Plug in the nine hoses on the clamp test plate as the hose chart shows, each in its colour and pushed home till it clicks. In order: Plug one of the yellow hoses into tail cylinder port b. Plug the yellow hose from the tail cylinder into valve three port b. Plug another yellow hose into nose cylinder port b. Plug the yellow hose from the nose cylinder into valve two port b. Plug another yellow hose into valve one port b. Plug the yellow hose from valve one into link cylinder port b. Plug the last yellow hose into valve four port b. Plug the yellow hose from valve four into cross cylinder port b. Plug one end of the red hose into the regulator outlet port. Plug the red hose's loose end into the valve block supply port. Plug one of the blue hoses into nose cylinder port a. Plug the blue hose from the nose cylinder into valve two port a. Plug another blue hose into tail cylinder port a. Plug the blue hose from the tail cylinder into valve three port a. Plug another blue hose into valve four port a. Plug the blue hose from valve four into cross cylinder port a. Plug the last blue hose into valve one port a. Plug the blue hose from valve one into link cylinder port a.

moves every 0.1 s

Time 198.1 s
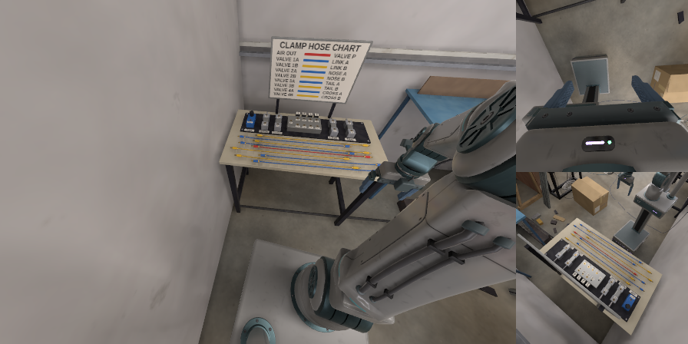C553 R605625322500600500597500476110e555518269

hold
B503500500
B511500499
B522500498
B534500496
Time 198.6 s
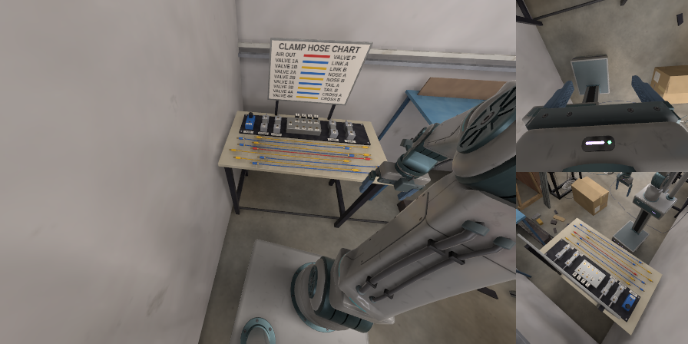C553 R605625322500600500597500476110e555518269

B544500495
B552500495
B558500494
B563500493
B566499493
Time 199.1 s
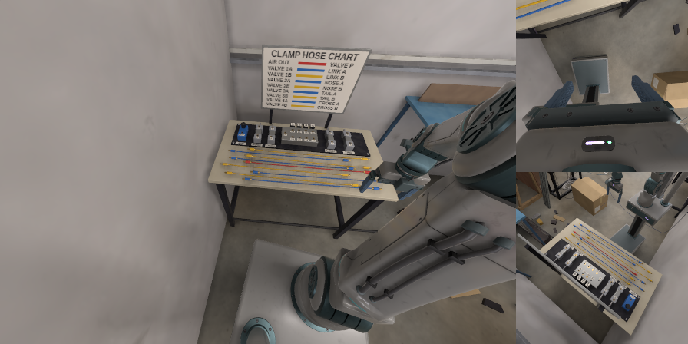C553 R605625322500600500597500476110e555518269

B567499493
B566500494
B563500496
B558500495
B551500494
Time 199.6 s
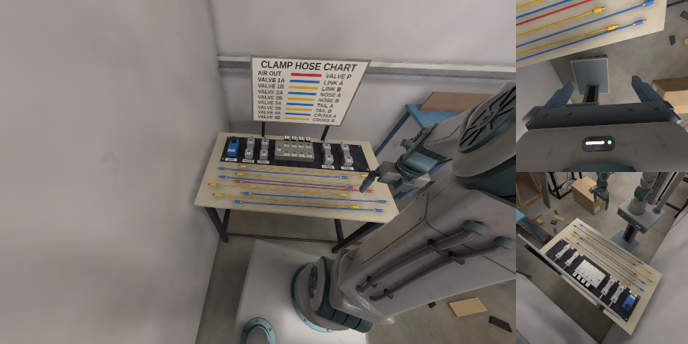C553 R605625322500600500597500476110e554518266

B542500496
B532500497
B522500498
B511500499
hold
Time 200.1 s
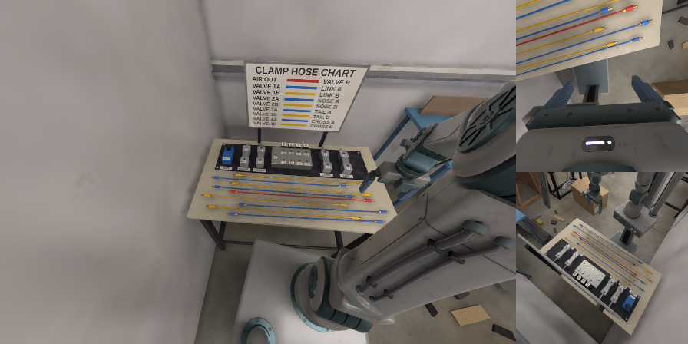C553 R605625322500600500597500476110e555518268

hold
hold
hold
hold
hold
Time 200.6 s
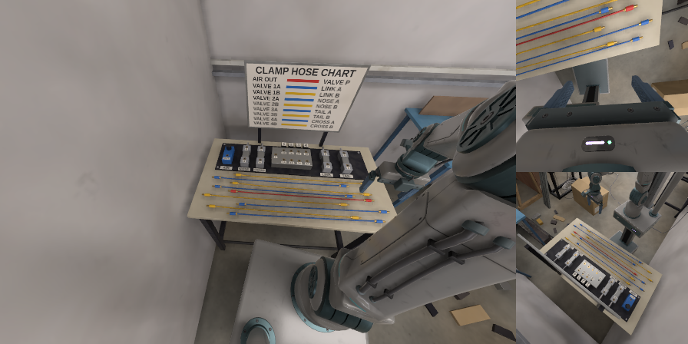C553 R605625322500600500597500476110e555518269

hold
R503498503499495499500
R509493509497485496500
R516487517494474492500
R523481524491463488500
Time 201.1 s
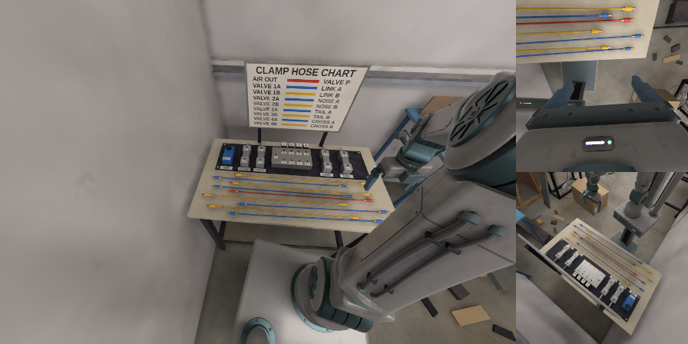C553 R610621327509599495599491504110e555518272

R528475532487455486500
R530469541484450485500e507506522
R530463548482449483500e509507522
R530459549480451482500e507507522
R525458549480456482500e506508522
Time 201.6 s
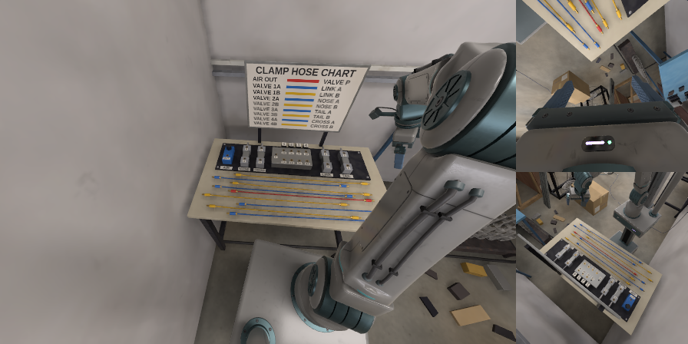C553 R626602350547588489551484585110e559521283

R519460547481463484500e505507520
R514464539484471486500e504506516
R509472529488479489500e503505511
R505484516493488493500
R502493507497495497500
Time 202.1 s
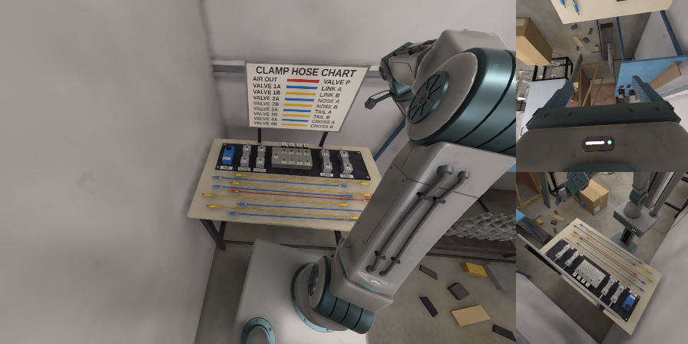C553 R632588366566575493511500599110e561525291

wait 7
R500500499
hold
hold
hold
R500501500
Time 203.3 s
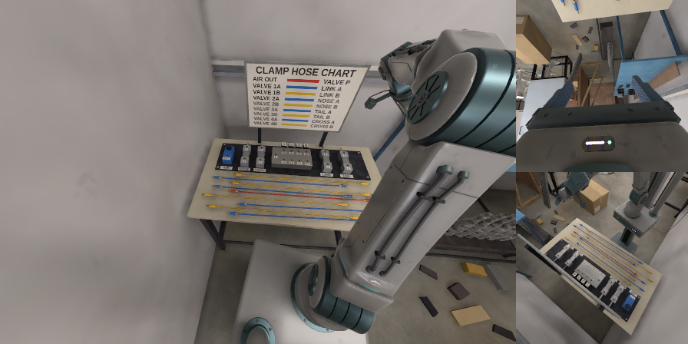C553 R632587366566574493510500599110e561525291

R500503500
R500507500e500507499
R500511500e500512499
R500514500e500516499
R500516500e500518499
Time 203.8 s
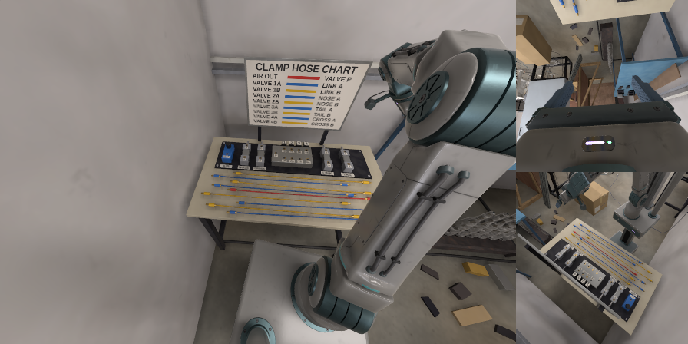C553 R632588366566574493510500599110e561525291

R500521500e500520499
R500524500e500521500
R500527500e500521501
R500524500e500521500
R500520501e500521499
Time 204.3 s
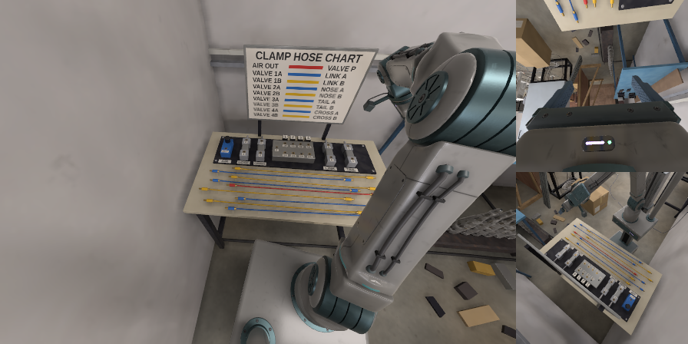C553 R632589366566574493510500599110e561525291

R500520500e500521499
R500522500e499521500
R501522500e499521500
R500520500e500521499
R500520500e500521499
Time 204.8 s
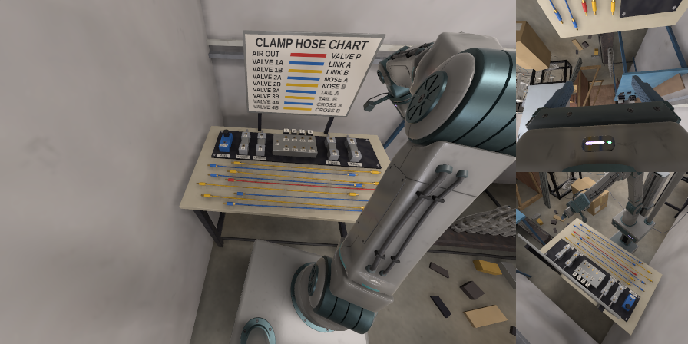C553 R632589366566574493510500599110e561525291

R500521500e500521499
R500521500e500521499
R500521500e500521499
R500521500e499521499
R500520500e499521499
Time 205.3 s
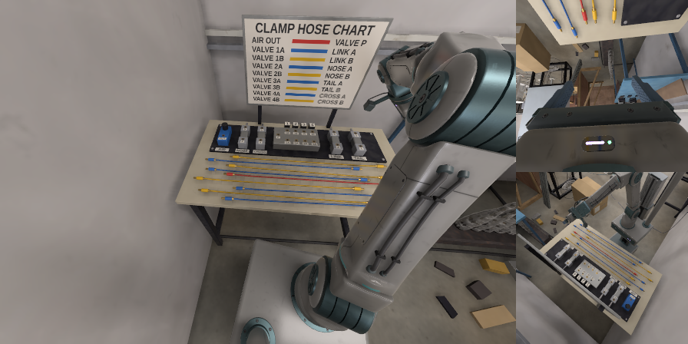C553 R632589366566574493510500599110e561525291

R500521500e500521499
R500520500e500521499
R500522500e500521500
R500521500e499520500
R500520500e499520499
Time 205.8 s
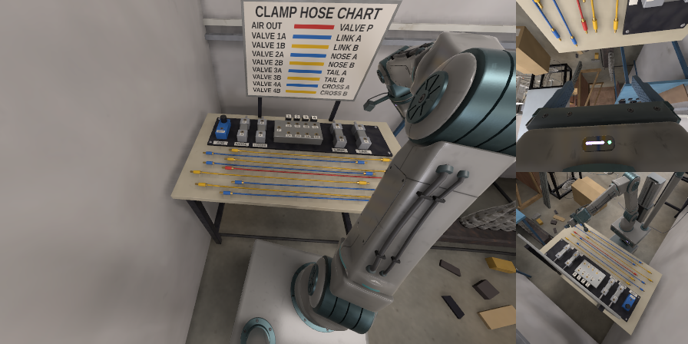C553 R632589366566574493510500599110e561525291

R500520500e500520499
R500519500e500520499
R500520500e500520499
R500520500e500520499
R501520500e500520499
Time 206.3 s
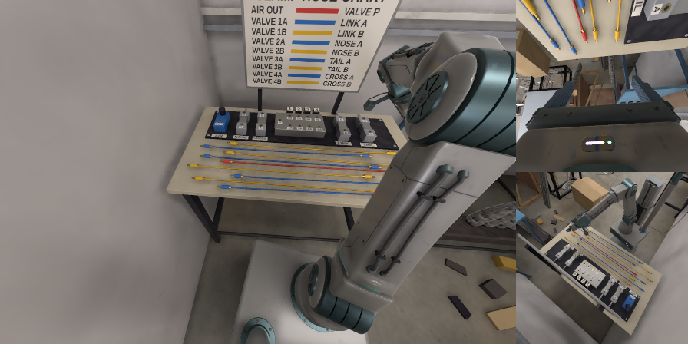C553 R632589366566574493510500599110e561525291

R500520500e499520499
R500521500e499520500
R500520500e500520499
R500520500e500520499
R500520500e500520499
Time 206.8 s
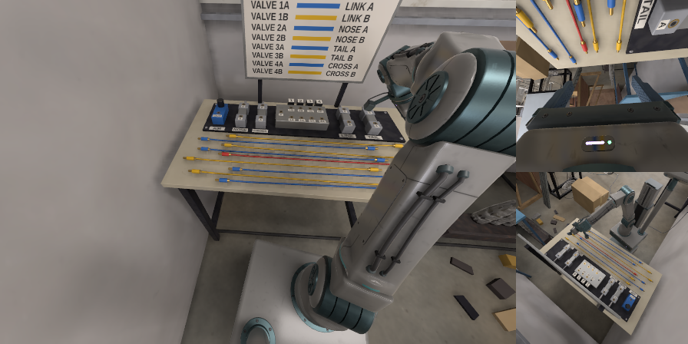C553 R632589366566574493510500599110e561526291

R500520500e500520499
R500519500e499520499
R500516500e499520499
R500513500e499518498
R500510500e500513498
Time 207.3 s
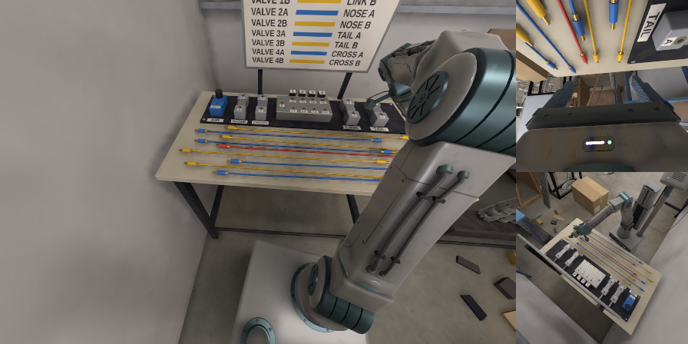C553 R632588366566574493510500599110e561525291

R500506500e500506499
hold
hold
hold
hold
R500510500500500500460
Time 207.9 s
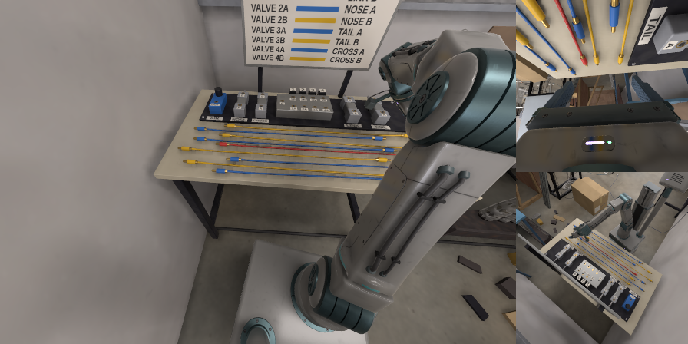C553 R632588366566574493510500599110e561525291

R500521500500500500460
R500529501500499500460
R500530500501500500460
R500523500501500500463
R500514500500500500490
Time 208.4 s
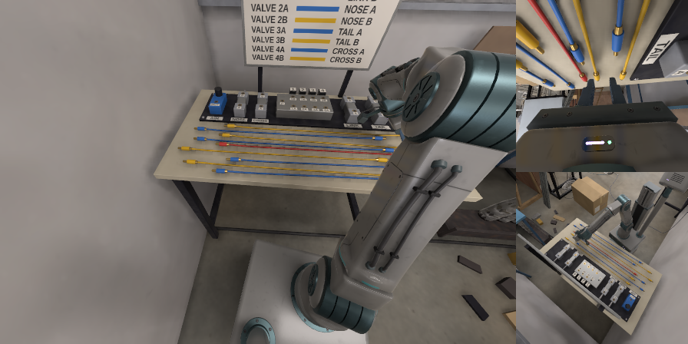C553 R632601366566574494510500599025e562526294

R500507500
R500504501
R500501500
hold
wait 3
R500501500
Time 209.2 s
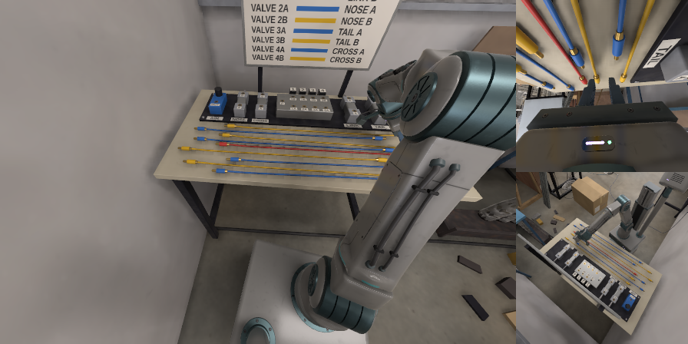C553 R632603366566574493510500599025e562526295

hold
hold
hold
R509501497
R519502493
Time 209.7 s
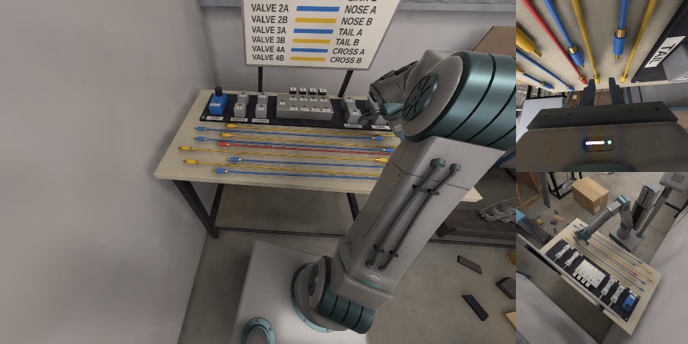C553 R634603365567574493510500599025e563527295

R526503490500499500500
R528505489
R522511491
R512516495500500500496
R503517499
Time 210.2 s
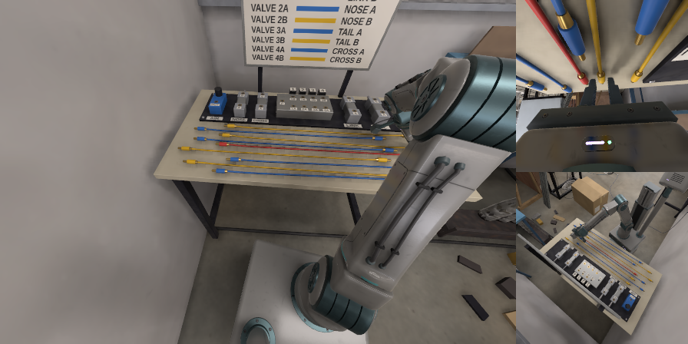C553 R645608361566574494509500600021e567528295

R500516500
R500510500
R500507500500500500496
hold
R500507502500500501483
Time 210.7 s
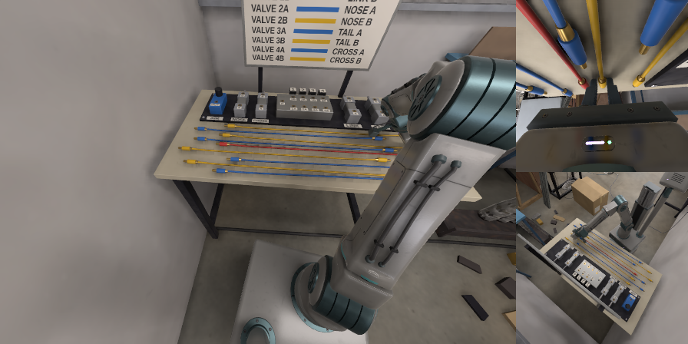C553 R645610361568573494509500600014e567528297

hold
hold
hold
R500497502501500502500
R500487503503502503500
R499476503506505505500
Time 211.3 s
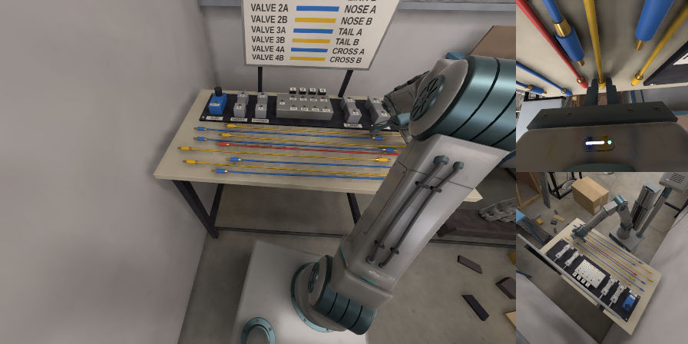C553 R644609361566575494510499600014e567528295

R498472503509508508500
R499471504511510509500
R499470505512510510500
R498470505511510510500
R499471505511510510500
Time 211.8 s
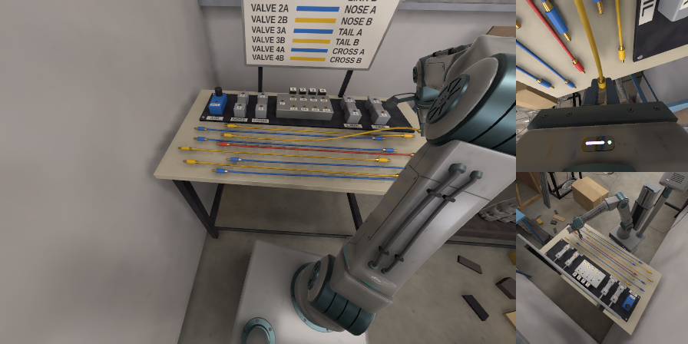C553 R644592364552585499529483594013e568526291

R498473507511511510500
R497476509511511509500
R496479513511510509500
R496482515512510510500
R496485517512510510500
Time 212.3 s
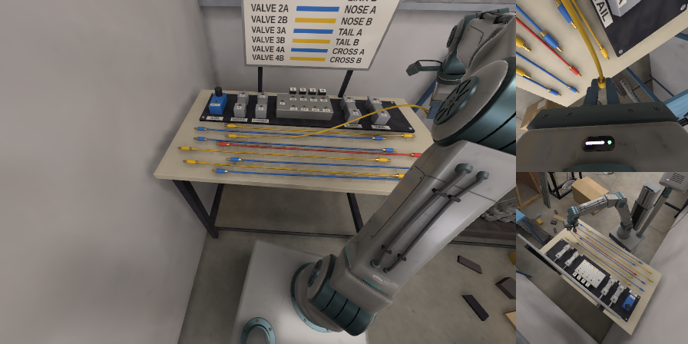C553 R642580370537592510551471581013e572527291

R496487518511510510500
R495490522511510509500
R493493525511510509500
R492495527511510510500
R493497529512510510500
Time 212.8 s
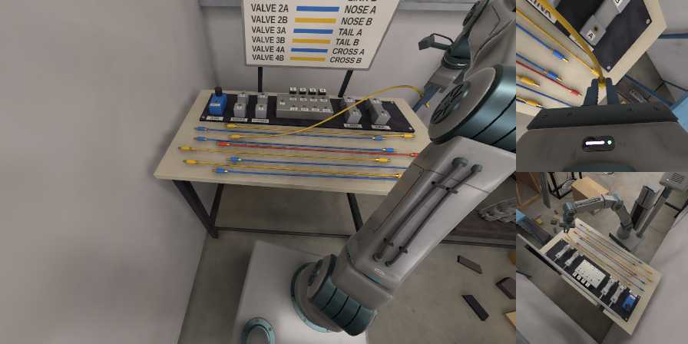C553 R639575382523594524571467563013e576531296

R493499530512511510500
R493499530512511509500
R493500530511510509500
R492500530511510510500
R492500531512510510500
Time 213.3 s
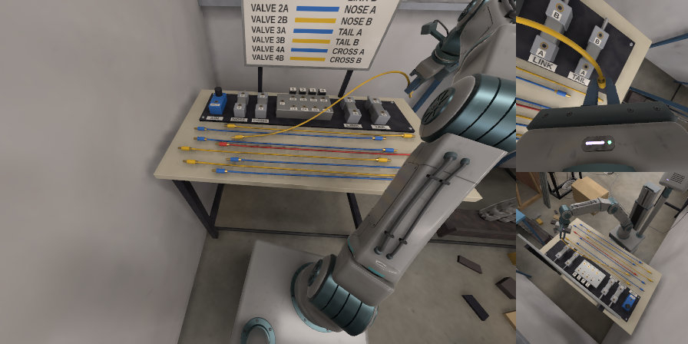C553 R635574398513591540587470540013e580536302

R492500531512510509500
R493500533512510509500
R493501534511510510500
R494504532511510510500
R495506527512511510500
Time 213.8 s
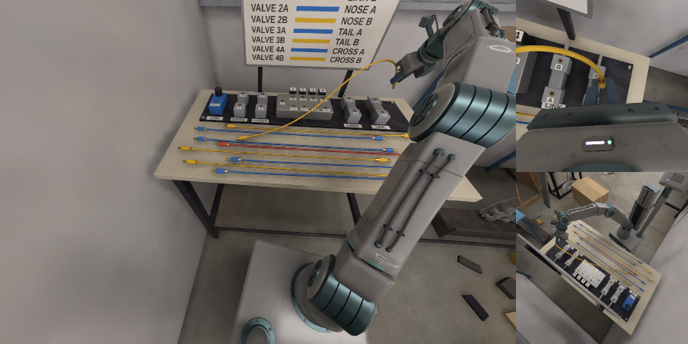C553 R631575416507582556597480517013e583542309

R497510522512511509500
R499514518512510509500
R500518515511510509500
R501520511510509508500
R501516506507506506500
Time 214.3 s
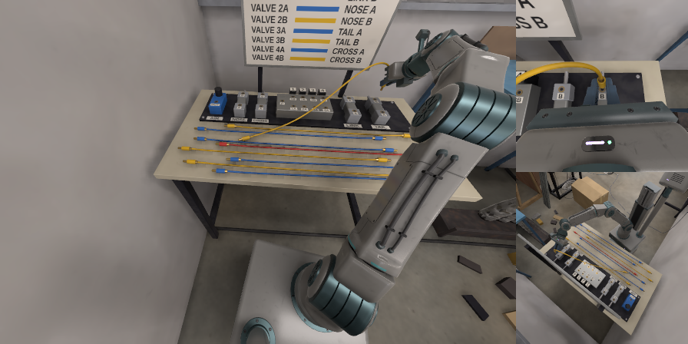C553 R631584426506570571600496496013e583541307

R501510501504504504500
R500504499502502502500
R499502500501501501500
hold
hold
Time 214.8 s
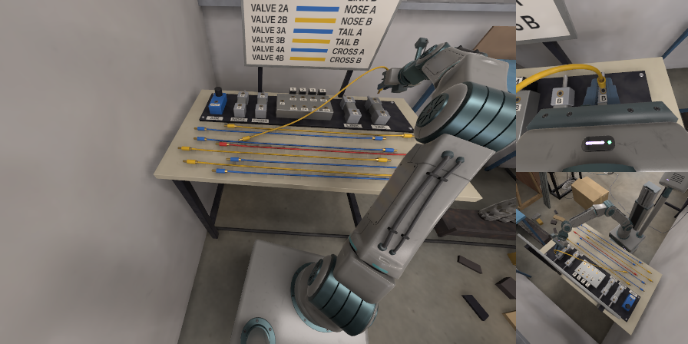C553 R631586426507567574600500491013e584541306

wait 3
R500505500
R500510499
R500512499
R500510499
R500509500
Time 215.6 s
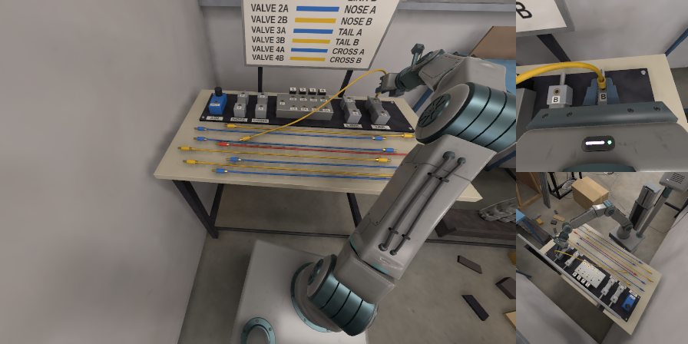C553 R631591426507567574600500492013e585541306

R500508500
R500507500
R500507500
R500505500
hold
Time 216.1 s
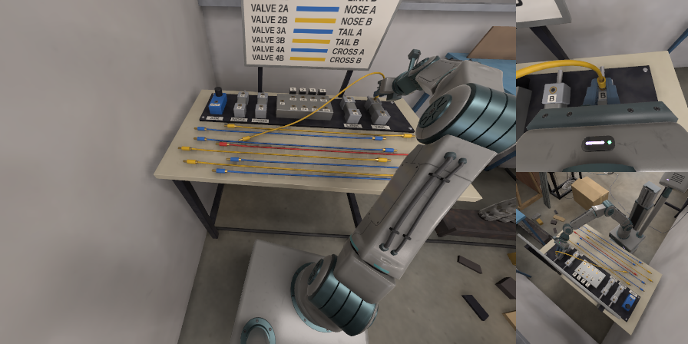C553 R631594426507567574600500491013e585541306

hold
R500508501
R500513501
R500517501
R500517502
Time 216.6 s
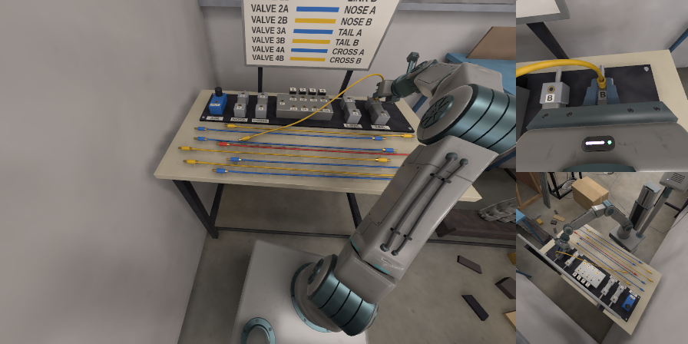C553 R631596426507566575600499491013e586541306

R500519502
R500520502
R500517502
hold
hold
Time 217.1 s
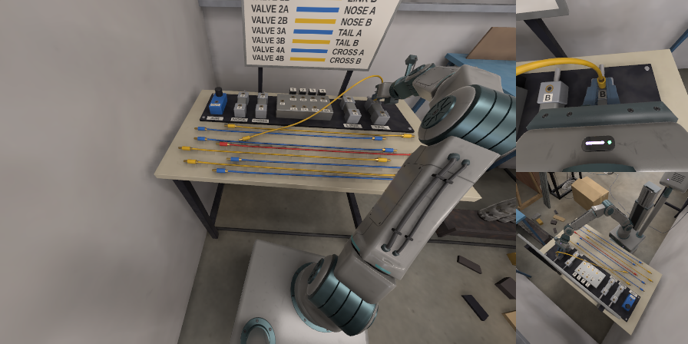C553 R631597426507565576600499491013e587542307

R500511502
R500506501
R500501501
R500498500
R500497500
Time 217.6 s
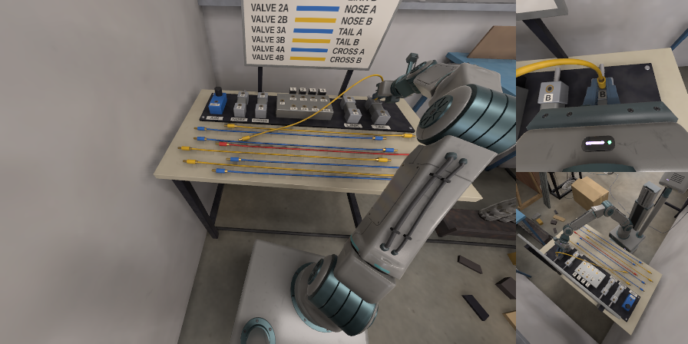C553 R631597426507567574600500491013e586542306

hold
hold
R500498500501500500515
hold
hold
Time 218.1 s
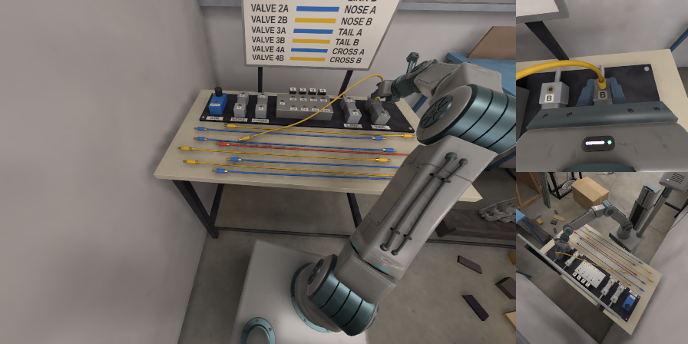C553 R631596426507566574600500491028e586542306

hold
R499497496
R498489488
R496479480498501501500
R494472477496503503500
R491466475493505505500
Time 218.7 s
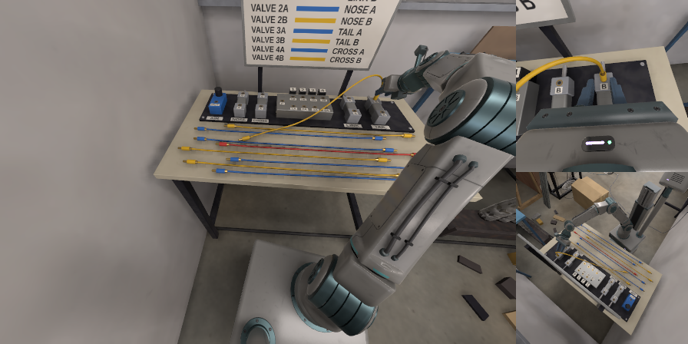C553 R630590420507568573600501490028e582536301

R488460474490506508500
R484458473487507509500
R479461474486508510500
R472468476486509510500
R465477479486509510500
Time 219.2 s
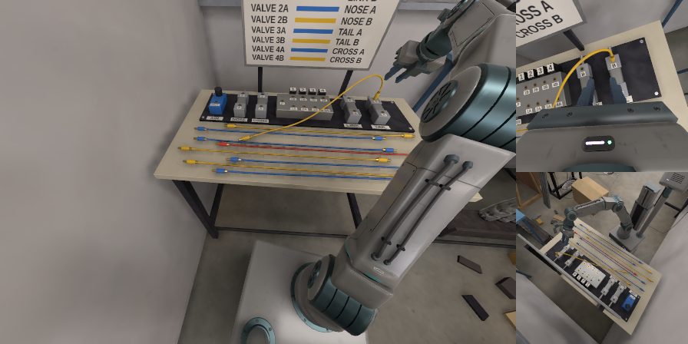C553 R619568405503583556596514474028e573531298

R457488483486509510500
R450498486486509510500
R446504488487508510500
R445507490487508509500
R445508490487508509497
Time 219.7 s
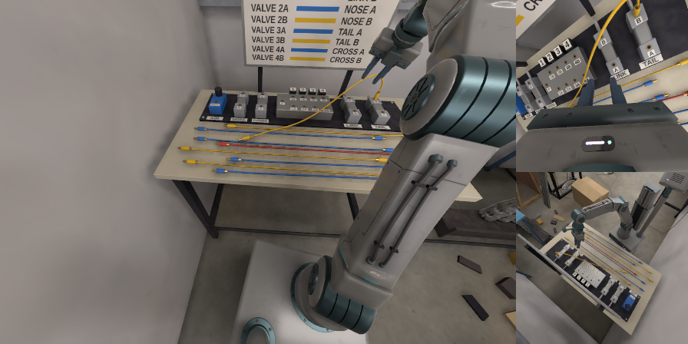C553 R593566397494594534586522454028e563528298

R445508490487508509500
R445508490487508510500
R445508490487508510500
R445508490487508510500
R445508490488508510500
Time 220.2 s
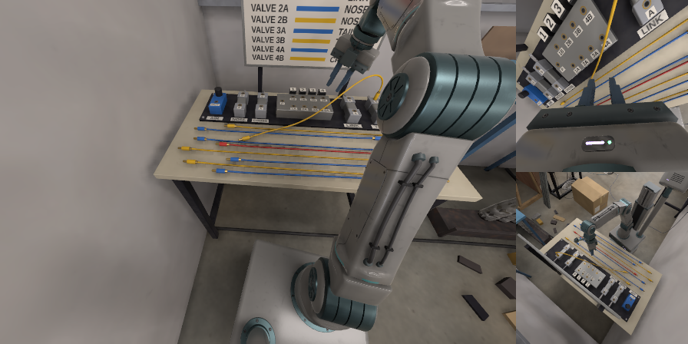C553 R563571392481597514573523436025e556528300

R445508490488507510500
R446507490488507509500
R446507490487508509500
R445507490487508510500
R446510490488508510500
